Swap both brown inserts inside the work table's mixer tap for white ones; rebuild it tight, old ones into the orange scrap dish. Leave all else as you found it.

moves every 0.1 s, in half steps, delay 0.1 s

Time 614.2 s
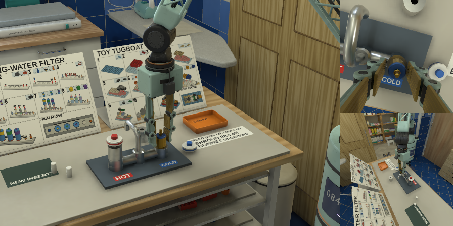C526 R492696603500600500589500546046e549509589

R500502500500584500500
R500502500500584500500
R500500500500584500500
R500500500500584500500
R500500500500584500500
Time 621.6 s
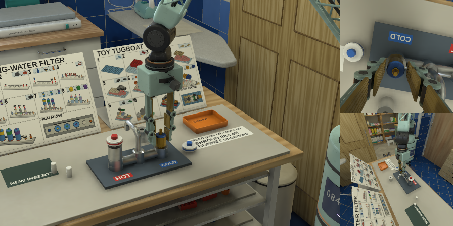C526 R492695603500600500409500460045e550509589

R500500500500584500500
R500500500500584500500
R500502500500584500500
R500502500500584500500
R500500500500584500500
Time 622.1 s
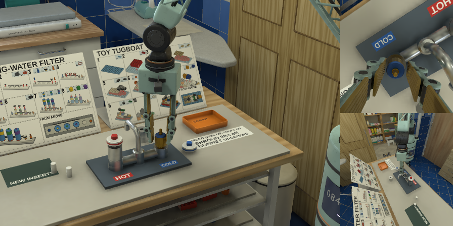C526 R492695603500600500403500526045e550509589

R501500498500584500500
R501500498500584500500
R500500500500584500500
R500500500500584500500
R500500500500582500500
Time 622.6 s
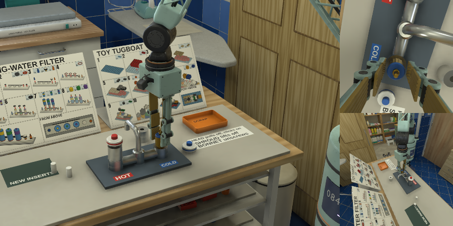C526 R492696603500600500447500585045e550509589

R500502500500582500500
R500500500500584500500
R500500500500584500500
R500500500500584500500
R500500500500584500500
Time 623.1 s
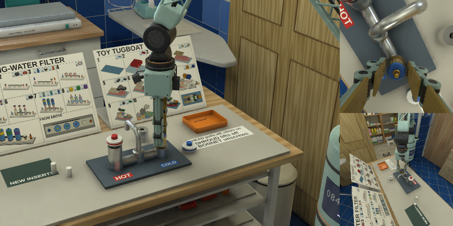C526 R492696603500600500526500596045e550509589

R500500500500584500500
R500500500500584500500
R500500500500582500500
R500500500500582500500
R500500500500584500500
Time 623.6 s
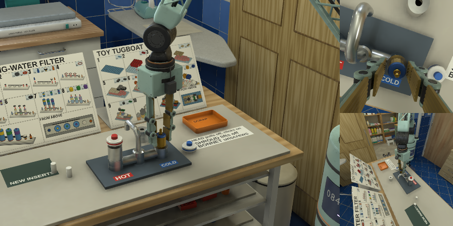C526 R492696603500600500585500553045e550509589

R500500500500584500500
R500502500500584500500
R500502500500584500500
R500500500500584500500
R500500500500582500500
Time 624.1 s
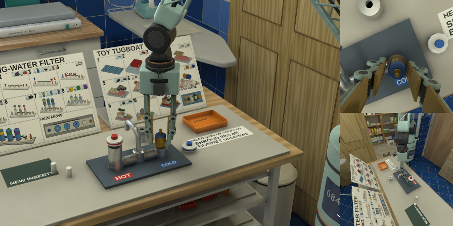C526 R492696603500600500598500480045e550509589

R500500500500584500500
R500502500500584500500
R500500500500584500500
R500500500500582500500
R500500500500556500500
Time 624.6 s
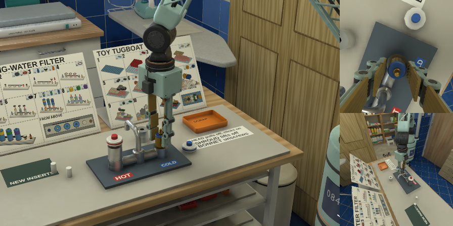C526 R492696603500600500558500419045e550509589

R500500500500524500500
hold
R500500500500500500460
R500500500500500500460
R500500500500500500460
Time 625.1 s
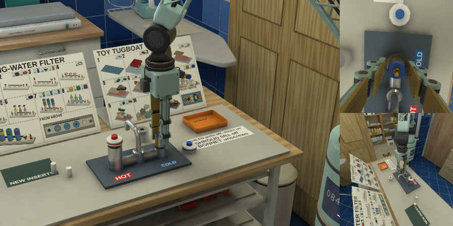C526 R492696603500600500542500409039e550509589

R500500500500498500466
hold
hold
hold
hold
R499498502500486500500
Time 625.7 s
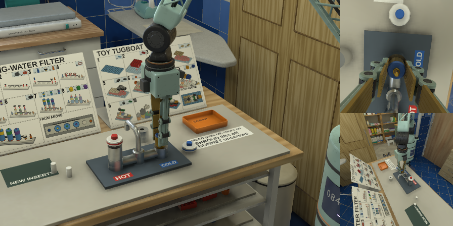C526 R492696603500600500543500410033e550509589

R499496502500466500500
R500494500500442500500
R500494500500424500500
R499494502500416500500
R499494502500414500500
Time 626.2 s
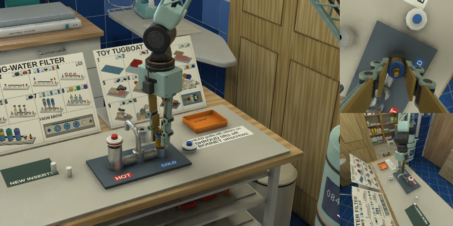C526 R492696603500600500582500443033e550509589

R499494502500414500500
R497494501500414500500
R497494501500414500500
R497494501500414500500
R497494503500414500500
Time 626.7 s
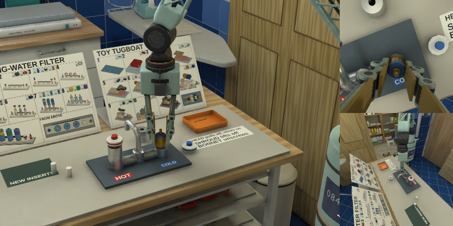C526 R492696602500600500600500508033e550509589

R497494503500414500500
R497494503500414500500
R497494503500414500500
R495494502499414502500
R495494502499414502500
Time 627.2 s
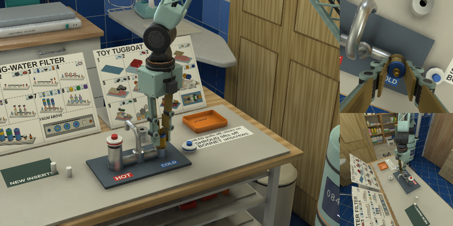C526 R493696603501600500560500580033e550509589

R496494500501414503500
R496494500501414503500
R496494500499414502500
R496494500499414502500
R496494500499414502500
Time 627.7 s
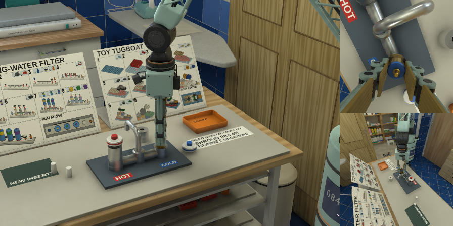C526 R493696603501600500487500599033e550509589

R496494500499414502500
R496494500499414502500
R496494500499414502500
R496494499499414502500
R496494499499414502500
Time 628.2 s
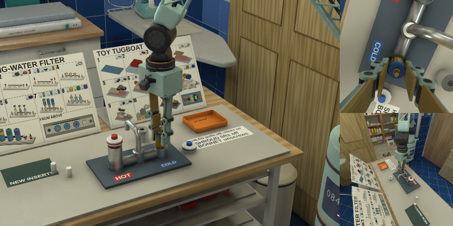C526 R493696603500600501422500563033e550509589

R496494499497414501500
R496494499498414499500
R496494499500414500500
R496494499500414500500
R496494499500414500500
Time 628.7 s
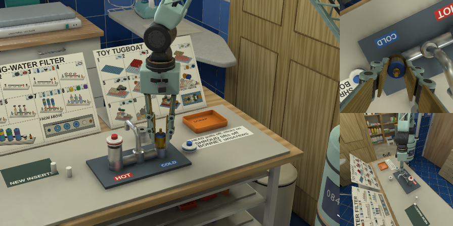C526 R492696603500600500400500491033e550509589

R497494497500414500500
R497494497500412500500
R499494497498414499500
R498494499498414499500
R499496497500420500500
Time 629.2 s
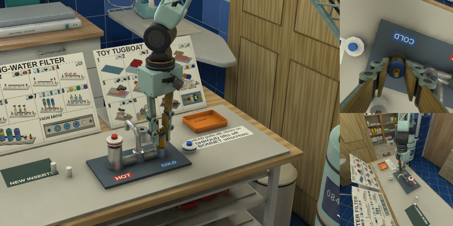C526 R492695603500600500435500424033e550509589

R499496497500448500500
R499496497500480500500
hold
hold
R498496499500500500513
hold
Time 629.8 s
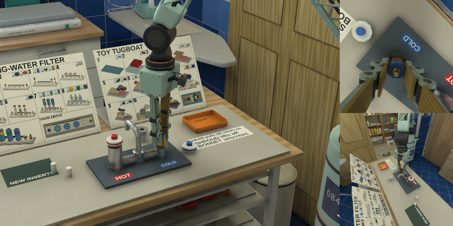C526 R492695603500600500454500411033e550509589

hold
R501496498500502500500
hold
R500500500
R500500500500518500500
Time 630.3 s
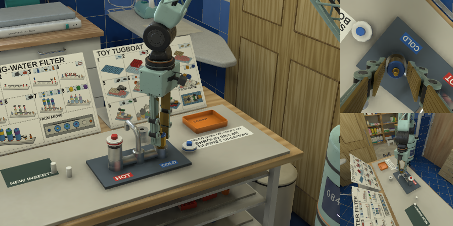C526 R492695603500600500454500411046e550509589

R500500500500550500500
R500500500500576500500
R500500500500584500500
R500500500500584500500
R500500500500584500500
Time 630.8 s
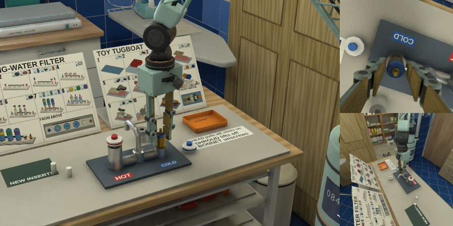C526 R492695603500600500416500446046e550509589

R500500500500584500500
R500500500500584500500
R500500500500584500500
R500500500500584500500
R500500500500582500500
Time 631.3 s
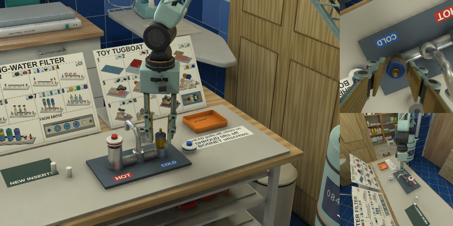C526 R492695603500600500402500519046e550509589

R500500500500584500500
R500502500500584500500
R500502500500584500500
R500500500500582500500
R500500500500584500500
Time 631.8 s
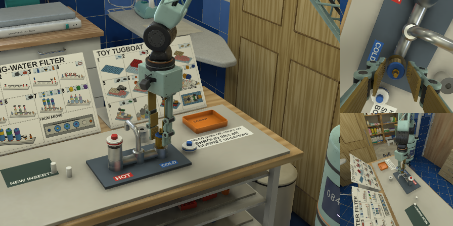C526 R492695603500600500435500576046e550509589

R500500500500584500500
R500500500500584500500
R500500500500584500500
R500500500500582500500
R500502500500582500500
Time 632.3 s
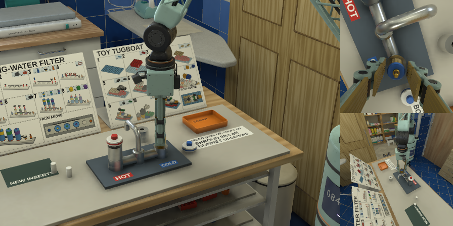C526 R492695603500600500504500600046e550509589

R500500500500584500500
R500500500500584500500
R500500500500584500500
R500500500500584500500
R500500500500584500500
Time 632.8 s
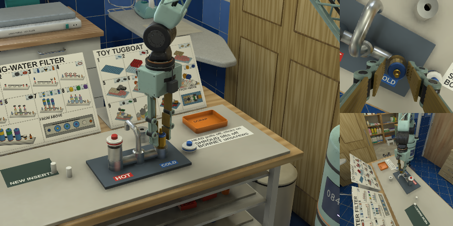C526 R492695603500600500576500565046e550509589

R500500500500584500500
R500500500500582500500
R500502500500584500500
R500500500500584500500
R500500500500584500500
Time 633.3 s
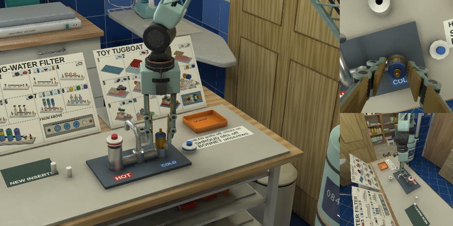C526 R492695603500600500600500495046e550509589

R500500500499584502500
R500502500499584502500
R500500500500582500500
R500500500500582500500
R500500500500582500500
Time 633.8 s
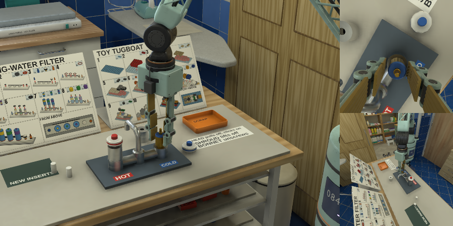C526 R492695603500600500570500428046e550509589

R500500500500558500500
hold
R500500500500504500500
R500500500500500500460
R500500500500500500460
R501500498500498500460
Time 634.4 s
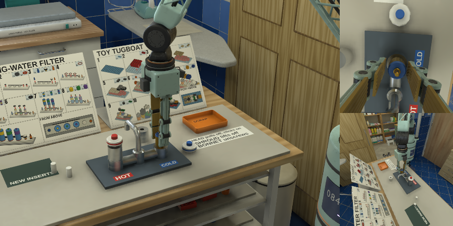C526 R492695603500600500542500409046e550509589

hold
R500500500500500500465
hold
hold
hold
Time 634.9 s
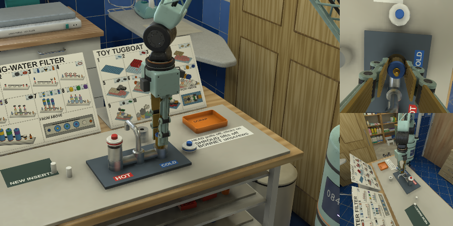C526 R492695603500600500543500410033e550509589

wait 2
R499498502500484500500
R499496502500466500500
R499496502500442500500
R499496502500424500500
R499496502500416500500
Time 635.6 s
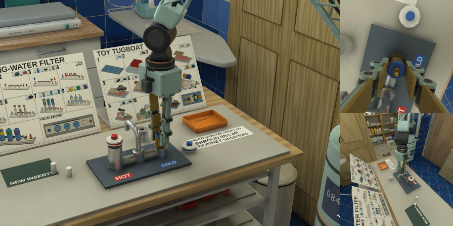C526 R492695603500600500572500431033e550509589

R499496502500414500500
R499496502500412500500
R499496502500412500500
R499496504500414500500
R497496503502414501500
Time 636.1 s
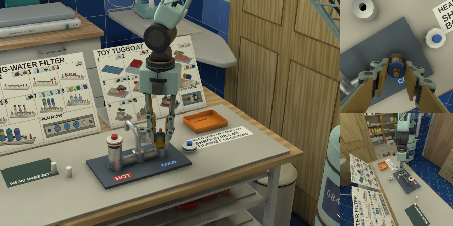C526 R492695602500600499600500500033e550509589

R497496503502412501500
R497496503502412501500
R497496503500412500500
R497496503502414501500
R495496502501414503500
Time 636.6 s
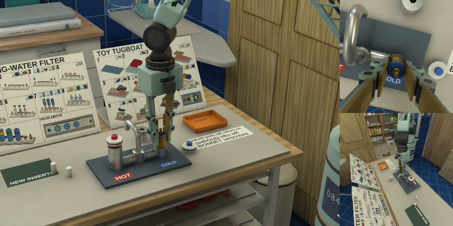C526 R493695603501600499572500570033e550509589

R495496502501414503500
R495496502500412500500
R495496502501412503500
R496496500501412503500
R496496500501414503500
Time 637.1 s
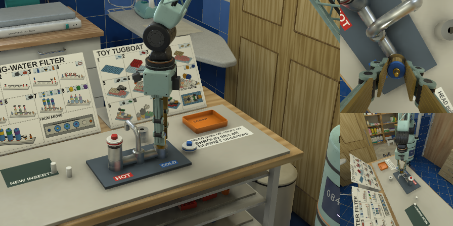C526 R493695603500600500503500600033e550509589

R494496500500414500500
R496496500500418500500
R496498500499446502500
hold
hold
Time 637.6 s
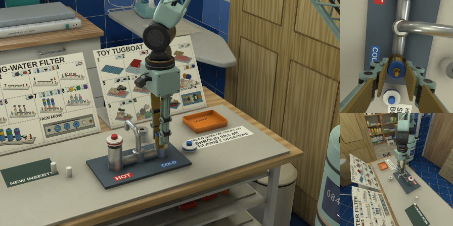C526 R493695603501600500451500587033e550509589

hold
R496484499
R496468499
R497448501
R501440509
R510454534
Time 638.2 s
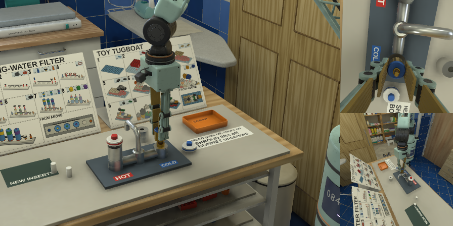C526 R492688603500600500451500587033e557504588

R517480561
R523516587
R527538599
R529556604
R528564597
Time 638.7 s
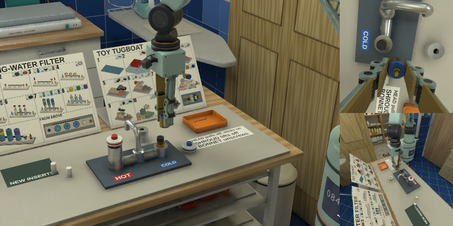C526 R497688622500600498451502587033e558506602

R525568583
R519570566
R512566539
R506554517
R503538503
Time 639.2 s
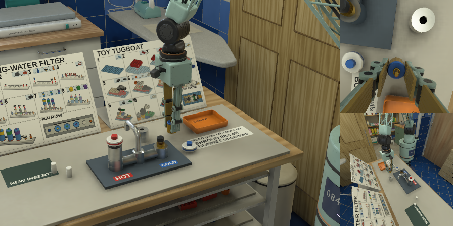C526 R502704638500600498451502587033e552515614

R503524499
R501512498
hold
hold
hold
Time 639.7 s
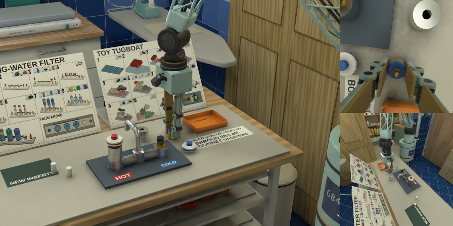C526 R502709638500600500451500587033e548518616

R500502500500500500516
hold
hold
hold
hold
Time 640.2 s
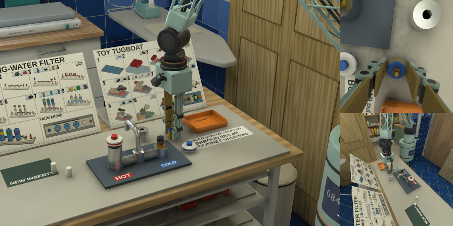C526 R502709638500600500451500587049e548519616

hold
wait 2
R498486499
R498470499
R500442500
R501426498500500500490
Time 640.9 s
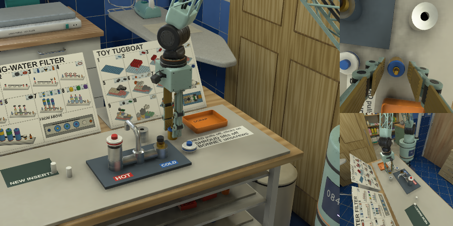C526 R502704638500600500451500587050e552515614

R495420485
R490428466
R481448434
R476466410
R471486396
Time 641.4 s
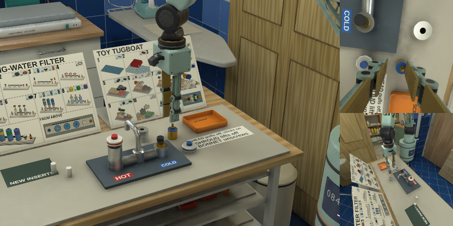C526 R499688627500600501452499587040e560505602

R471494396
R472502403
R476510415
R483524441
R490532466
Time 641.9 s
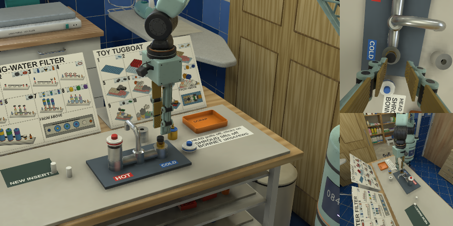C526 R492689604500600502451499587040e555505588

R496532488
R500524496
R501514498
R500504500
hold
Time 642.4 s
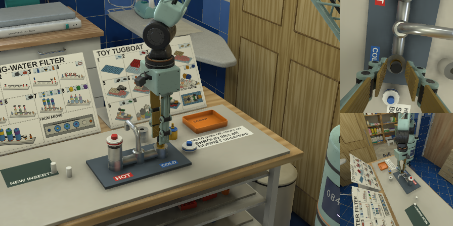C526 R492694603500600500451500587040e551508589

R500498500500500500460
R500500500
hold
hold
hold
hold
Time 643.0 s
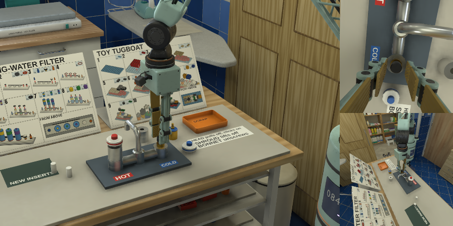C526 R492694603500600500451500587040e551508589

hold
hold
hold
hold
hold
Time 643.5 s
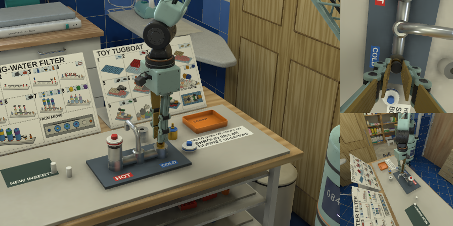C526 R492694603500600500451500587022e551508589

hold
R500488500
R499474502
R501456509
R504452523
R510466551
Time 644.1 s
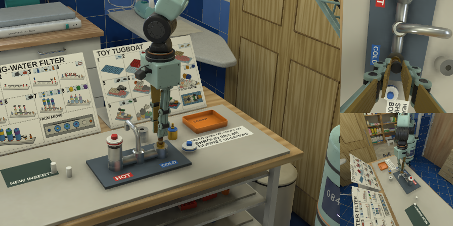C526 R492686605500600500451500587022e557504588

R513492574
R512532572
R508562549
R504582523
R501586507
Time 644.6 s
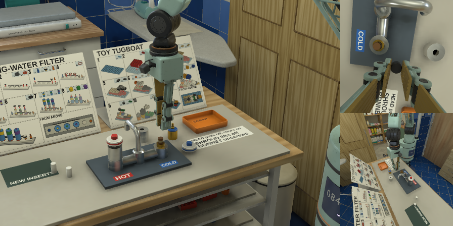C526 R495694619501600499451502587022e552509599

R500574500
R501554498
R501534498
R500522500
R500512500
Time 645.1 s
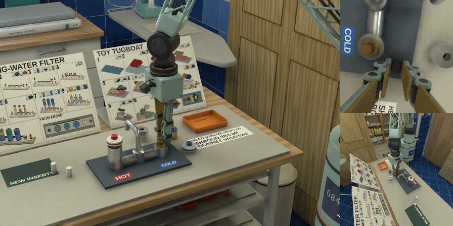C526 R495707619500600500451500587022e544517601

hold
hold
hold
R500502500500500500517
hold
hold
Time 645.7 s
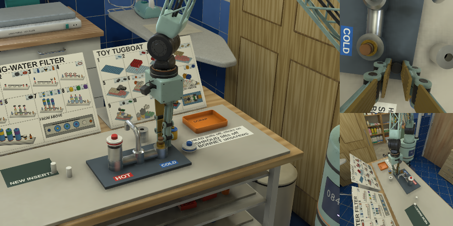C526 R495708619500600500451500587030e543517602

hold
hold
hold
R500486500
R500470500
R500446500
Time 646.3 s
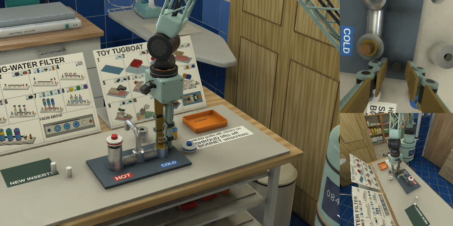C526 R495705619500600500451500587039e545516601

R500430500500500500496
R499422497
R498430488
R493452465
R490472440
